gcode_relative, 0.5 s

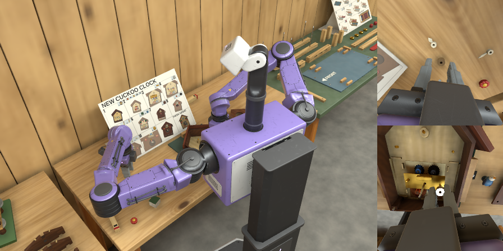R 320 -39 927, 0 0 -100, 44 -90 0, 17. L 386 379 894, 0 -1 -100, -79 61 0, 34. Base. Camera -691 637 2031, 68 -35 -64, -50 -87 -5

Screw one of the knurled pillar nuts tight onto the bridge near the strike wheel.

T1 G91 G1 X2.0 Y0.8 Z-8.3 A-0.1 B0.5 C0.0 S0.0
T2 G91 G1 X0.5 Y0.0 Z-0.3
